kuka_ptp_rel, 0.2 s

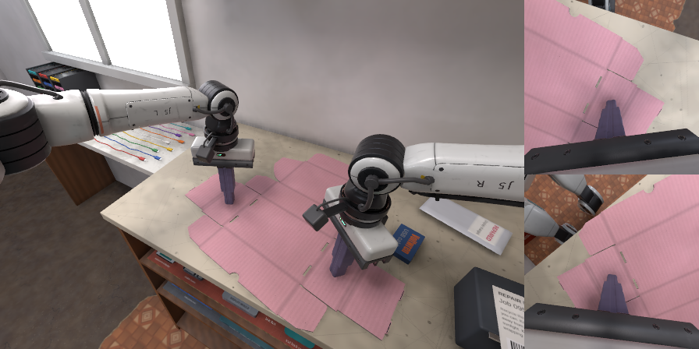R joints 98 22 -107 100 -85 75 -43, 433 -65 15, 1 0 -100, 87 49 1, 0. L joints 92 30 -101 71 -85 80 -131, 567 204 15, 0 0 -100, -15 99 0, 0. Torso joints 292. Base. Camera 150 19 470, 74 18 -64, 23 -97 0

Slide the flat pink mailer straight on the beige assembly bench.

R: PTP_REL {A1 -0.10, A2 -0.22, A3 0.19, A4 -0.63, A5 0.20, A6 0.34, A7 -3.17}
R: GRIP(0.5)
L: PTP_REL {A1 0.50, A2 2.97, A3 -0.30, A4 4.96, A5 -0.75, A6 -0.55, A7 4.80}
L: GRIP(0.3)
